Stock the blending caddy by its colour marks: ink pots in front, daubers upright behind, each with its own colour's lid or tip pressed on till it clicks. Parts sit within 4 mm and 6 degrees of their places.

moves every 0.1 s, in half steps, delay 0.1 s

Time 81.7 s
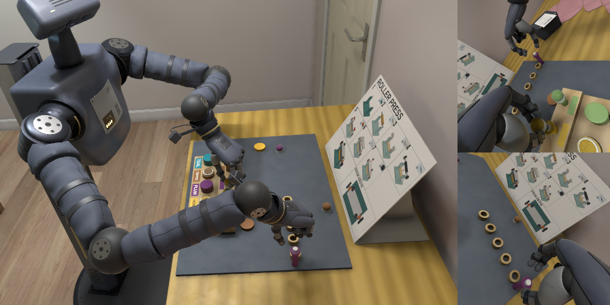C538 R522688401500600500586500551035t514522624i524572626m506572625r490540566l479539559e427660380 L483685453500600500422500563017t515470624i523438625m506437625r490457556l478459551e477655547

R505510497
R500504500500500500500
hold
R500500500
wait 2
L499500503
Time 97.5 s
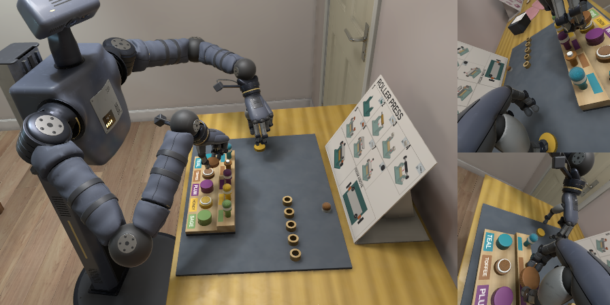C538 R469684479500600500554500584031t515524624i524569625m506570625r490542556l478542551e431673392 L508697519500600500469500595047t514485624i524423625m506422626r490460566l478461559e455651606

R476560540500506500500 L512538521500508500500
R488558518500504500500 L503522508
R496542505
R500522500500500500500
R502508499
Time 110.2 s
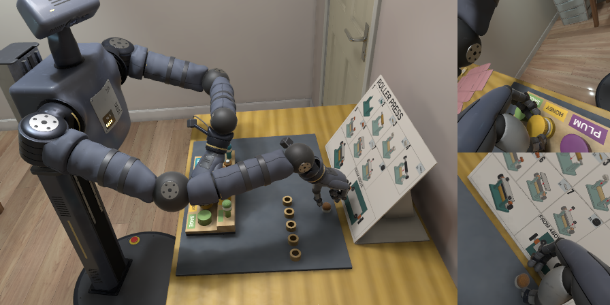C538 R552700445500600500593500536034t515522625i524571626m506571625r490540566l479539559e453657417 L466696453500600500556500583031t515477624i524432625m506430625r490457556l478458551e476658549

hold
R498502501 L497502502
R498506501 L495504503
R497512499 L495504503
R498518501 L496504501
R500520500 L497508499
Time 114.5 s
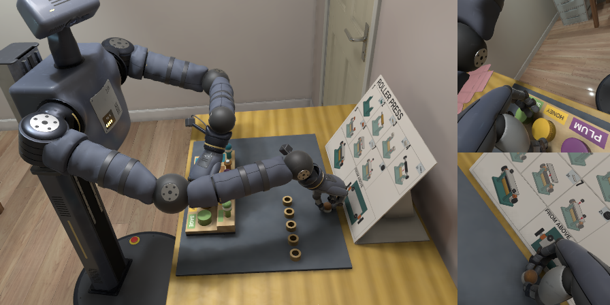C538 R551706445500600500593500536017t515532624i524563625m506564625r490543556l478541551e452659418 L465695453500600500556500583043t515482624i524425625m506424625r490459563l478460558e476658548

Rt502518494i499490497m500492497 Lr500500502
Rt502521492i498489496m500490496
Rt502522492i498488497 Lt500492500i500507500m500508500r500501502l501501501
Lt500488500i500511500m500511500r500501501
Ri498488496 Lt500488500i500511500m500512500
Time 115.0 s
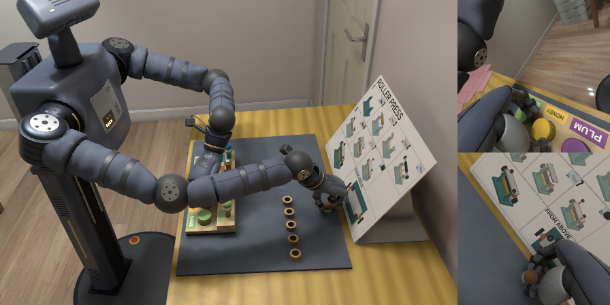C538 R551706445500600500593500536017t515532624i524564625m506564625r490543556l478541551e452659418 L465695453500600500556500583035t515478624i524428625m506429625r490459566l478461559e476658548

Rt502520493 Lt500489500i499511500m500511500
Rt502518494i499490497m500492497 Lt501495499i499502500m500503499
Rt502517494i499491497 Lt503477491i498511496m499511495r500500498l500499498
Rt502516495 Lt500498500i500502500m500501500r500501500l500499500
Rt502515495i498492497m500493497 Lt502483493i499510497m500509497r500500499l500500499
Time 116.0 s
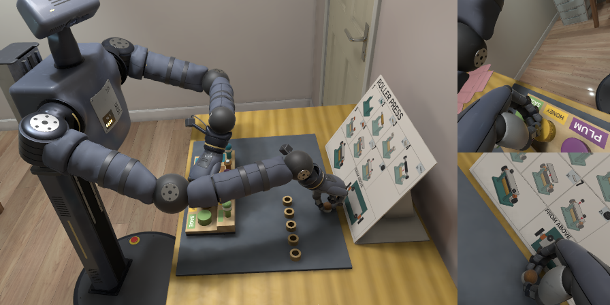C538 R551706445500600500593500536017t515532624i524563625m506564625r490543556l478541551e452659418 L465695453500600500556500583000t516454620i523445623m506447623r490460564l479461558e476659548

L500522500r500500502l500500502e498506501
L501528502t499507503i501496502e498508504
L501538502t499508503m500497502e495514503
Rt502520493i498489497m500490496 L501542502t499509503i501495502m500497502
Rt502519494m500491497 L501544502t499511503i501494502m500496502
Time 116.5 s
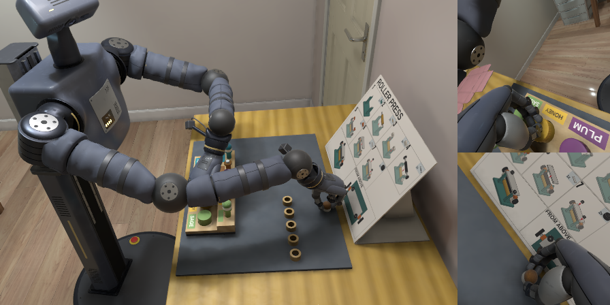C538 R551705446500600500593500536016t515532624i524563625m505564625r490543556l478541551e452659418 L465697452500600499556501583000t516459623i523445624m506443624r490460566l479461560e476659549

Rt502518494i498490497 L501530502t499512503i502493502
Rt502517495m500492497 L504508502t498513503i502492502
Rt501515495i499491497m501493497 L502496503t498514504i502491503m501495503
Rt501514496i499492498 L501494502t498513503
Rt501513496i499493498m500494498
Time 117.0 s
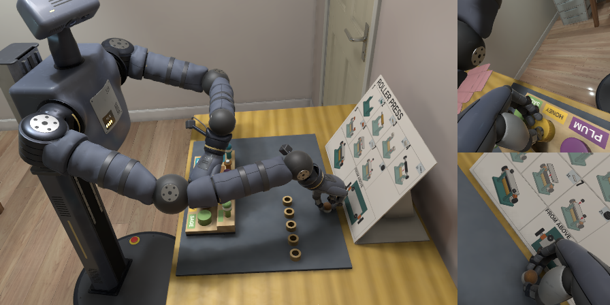C538 R551706445500600500593500536017t515531624i524563625m506564625r490543556l478541551e452660418 L465696452500600500556500583015t514469626i525438627m506440626r490460566l479461560e476658548

Lt501500500i499503499
Rt501512496m500495498 Lt501493499i499505499m500502499
Rt502517495i498491497m500492497 L500494500t501499498i499497498m500495498
Rt502518494 L501482502t501510498i500486499m499487498
L508464512500494500500t500520499i500478499m499478499
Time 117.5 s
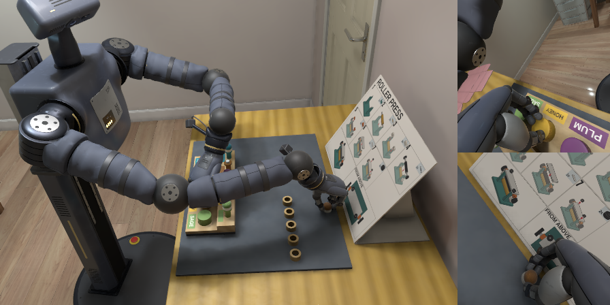C538 R552706445500600500593500536017t515531624i523563625m506564625r490543556l478541551e452660418 L465695453500600500556500583017t515470625i524438625m507437625r490460566l479461560e476657548

L518446524500484500500t500524500i500476500m500476500
L530442535500474500500m500484500
L540448546500468500500
L544460552500464500500
L545468554500462500500e497476564
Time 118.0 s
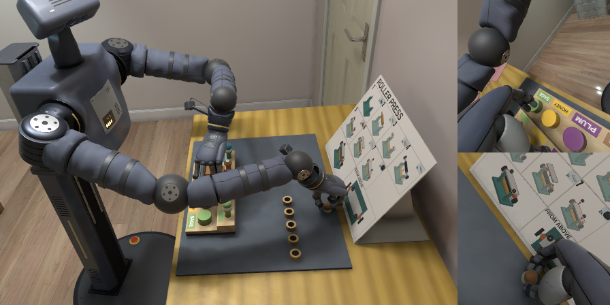C538 R551706445500600500593500536017t515531624i523563625m506564625r490543556l478541551e452660418 L473681461500600500537500593069t515495625i524411625m506411625r490460566l479461560e477651561

L544474552500462500500e494476564
L543476551500462500500
R498494501 L543480551500464500500
R495486503 L546484551500464500500
R484476508500496500500 L546486551500464500500
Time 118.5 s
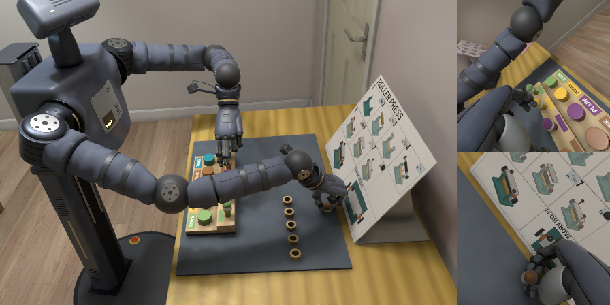C538 R551705446500600500593500536017t515531624i523563625m506564625r490543556l478541551e452660417 L485675476500600500502500600070t515496625i524411625m506411625r490460566l479461560e475646577

R464466519500492500500 L544488552500462500500
R444460532502488499500 L544490552500462500500
R428458540500486500500e474516453 L544492552502464499500
R422460544500484500500 L543494551502464499500
R418462547501482502500 L543496551500462500500
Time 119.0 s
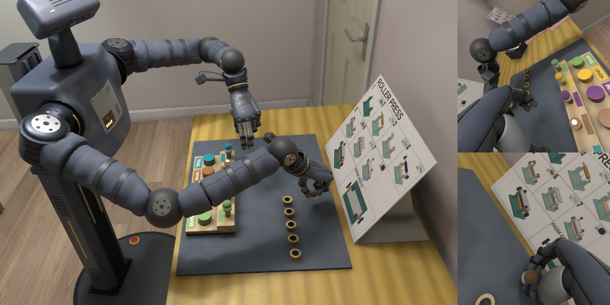C538 R538695453501600500590499544017t515531624i523563625m506564625r490543556l478541551e446664406 L497672490500600500467500594070t515496625i524411625m506411625r490460566l479461560e470643589

R418466547501482502500 L544500552500462500500
R417468548501482502500 L544502552501464502500
R417472548501480502500 L542506549501466502500
R416474551501480502500 L539510544502468499500
R416476551501482502500 L530514535502474499500
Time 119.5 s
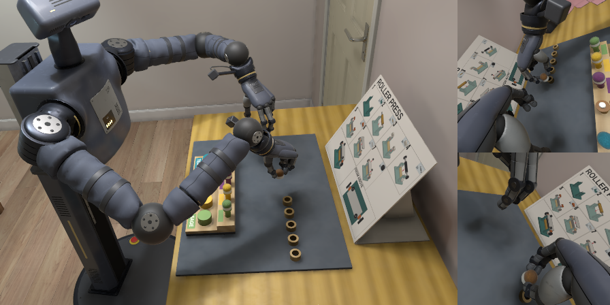C538 R515686466501600500581499559017t515531624i523563625m506564625r490543556l478541551e441668400 L509672504499600500437500577070t515496625i524411625m506411625r490460566l479461560e465643596

R415478549499480503500 L519518521500484500500e492498513
R415484549499480503500 L509514511500492500500
R413488550501482502500 L503506505
R418498547501482502500
R431510541500484500500
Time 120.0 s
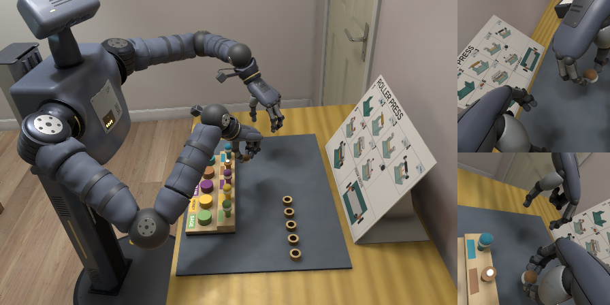C538 R492682480501600500569499572017t515531624i523563625m506564625r490543556l478541551e439670400 L513675509500600500429500570070t515496625i524411625m506411625r490460566l479461560e464643598

R452520529500488500500
R474522515
R490518507501498502500
hold
hold
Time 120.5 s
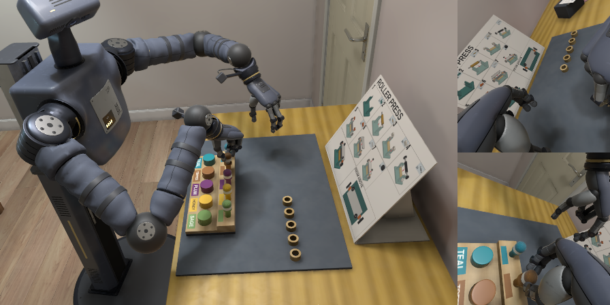C538 R483686485501600500564499577017t515531624i523563625m506564625r490543556l478541551e437674401 L513675508500600500429500570070t515496625i524411625m506411625r490460566l479461560e464643598

hold
R499500498t503526490i498486495m499487494
R497502499t503529488i498485494m499486493
R497508499t503530488i498484494m500485493
R499512498
R500514500
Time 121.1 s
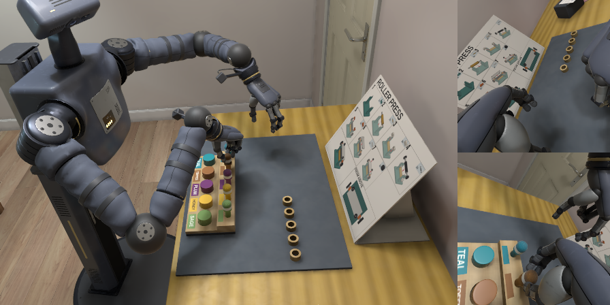C538 R482687485500600501564499577016t514532624i524562625m506563624r490543556l478541551e436674401 L513675508500600500429500570070t515496625i524411625m506411625r490460566l479461560e464643598

R500514500t504530487
R499514498
hold
hold
R502516499t505532486i497484494
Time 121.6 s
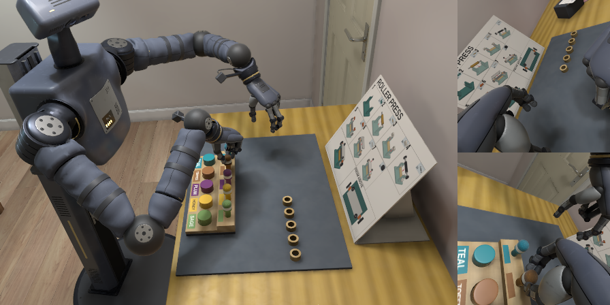C538 R482688485501600501564499577016t514532624i524562625m507563624r490543556l478541551e436675401 L513675508500600500429500570070t515496625i524411625m506411625r490460566l479461560e464643598

R502520499t505533485m499484493
R502524499i497483494
R502528499
R502526499
Rt505534484i497484494m499485494
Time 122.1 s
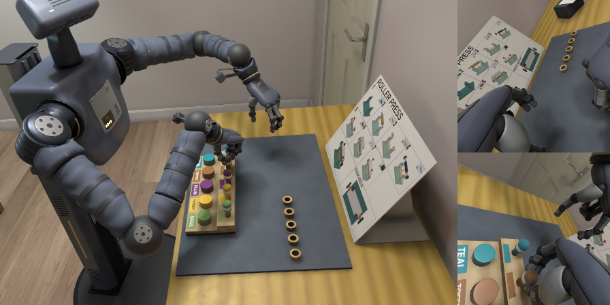C538 R482689485501600501564498577015t514532624i525561625m506563624r490543556l478541551e435676401 L513675508500600500429500570070t515496625i524411625m506411625r490460566l479461560e464643598

R501518497
R501508497 L504502499
R502506499
hold
hold
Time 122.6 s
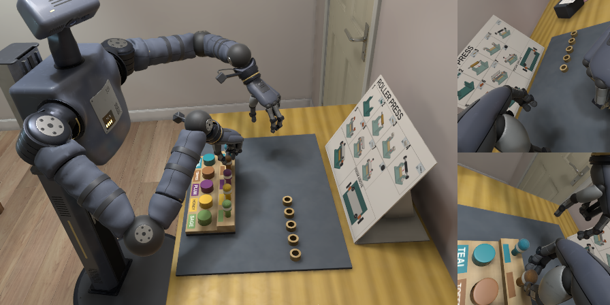C538 R483689485501600501564499577015t514532624i525562625m506564624r490543556l478541551e435675401 L513676508500600500429500570070t515496625i524411625m506411625r490460566l479461560e464643598

Rt504526490i497488496m499488495
R500506500t501509498i499496499m500496499
R500504500t500499500i500501500m500501500
Rt500498500i500502500m501502500
R499502498t500498500i500503500m500503500
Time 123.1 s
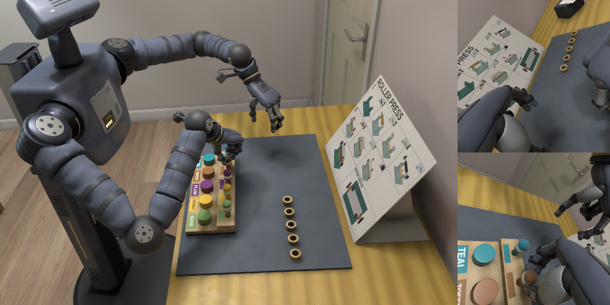C538 R482689485500600501564499577019t514530624i525563625m506565625r490543556l478541551e435675401 L513675508500600500429500570070t515496625i524411625m506411625r490460566l479461560e464643598

R501498497t500497500i500504500m500504500
R501488497t501487500i500513500m500513500r500498504l500500503
R503476493t501480500i499520500m500520500r500499504l500499503
R506458477t501479500i499520500m500520500r500498507l501498506
R514448455i499513500m500511500l500499503
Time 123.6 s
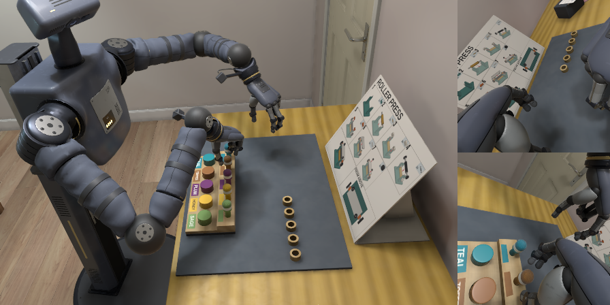C538 R483684482500600501564499577058t514511624i525583625m506585625r490541560l478540554e437673399 L513675508500600500429500570070t515496625i524411625m506411625r490460566l479461560e464643598

R522448431r500500503
R527456413r500500502l500500502
R528464405r500500502
R529474402
R529482399r500500502l500500501
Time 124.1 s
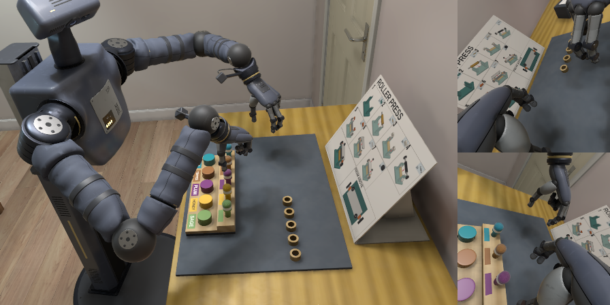C538 R490673459500600501564499577069t515504624i524589625m506589625r490541565l478540558e432665387 L513675508500600500429500570070t515496625i524411625m506411625r490460566l479461560e464643598

R531490401l501500501
R527502410
R523512422
R515516450498500501500
R508518476
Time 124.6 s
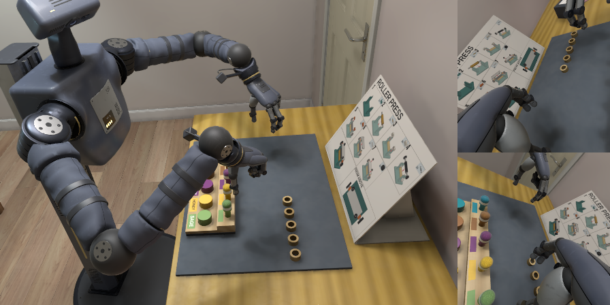C538 R497674437500600501563499577069t515504624i524589625m506589625r490541566l479540559e425662379 L513675508500600500429500570070t515496625i524411625m506411625r490460566l479461560e464643598

R502512492
hold
hold
hold
hold
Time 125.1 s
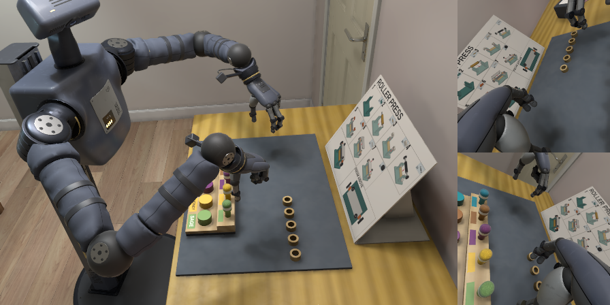C538 R497675436500600500564500577069t515504624i524589625m506589625r490541566l479540559e424663379 L513675508500600500429500570070t515496625i524411625m506411625r490460566l479461560e464643598

hold
hold
hold
R500500500
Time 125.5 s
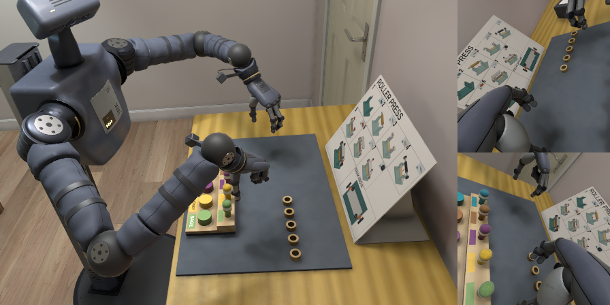C538 R497675436500600500564500577069t515504624i524589625m506589625r490541566l479540559e424663379 L513675508500600500429500570070t515496625i524411625m506411625r490460566l479461560e464643598

done
